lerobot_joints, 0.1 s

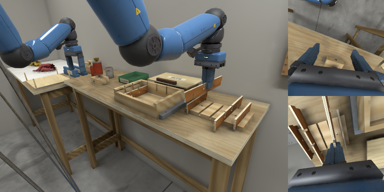R joints 15 23 82 0 -104 1, 557 -344 957, 1 0 -100, 28 96 0, 5. L joints 18 11 104 0 -114 -18, 467 344 982, 0 0 -100, 0 100 0, 94. Torso joints 793. Base. Camera -67 -489 1172, 75 54 -38, 56 -83 -6
{"right_j1.pos": 15.0, "right_j2.pos": 22.8, "right_j3.pos": 81.7, "right_j4.pos": 0.0, "right_j5.pos": -104.0, "right_j6.pos": 1.3, "right_grip.pos": 6, "left_j1.pos": 18.3, "left_j2.pos": 10.7, "left_j3.pos": 103.8, "left_j4.pos": 0.0, "left_j5.pos": -114.5, "left_j6.pos": -18.3, "left_grip.pos": 100, "t1.pos": 792.5, "forward.pos": 0.0, "left.pos": 0.0, "turn_left.pos": 0.0}

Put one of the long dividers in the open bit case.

{"right_j1.pos": 10.4, "right_j2.pos": 20.7, "right_j3.pos": 86.5, "right_j4.pos": 0.1, "right_j5.pos": -107.2, "right_j6.pos": 21.9, "right_grip.pos": 0, "left_j1.pos": 18.4, "left_j2.pos": 10.7, "left_j3.pos": 103.8, "left_j4.pos": 0.0, "left_j5.pos": -114.5, "left_j6.pos": -18.4, "left_grip.pos": 100, "t1.pos": 792.5, "forward.pos": -0.2, "left.pos": 0.2, "turn_left.pos": 0.0}
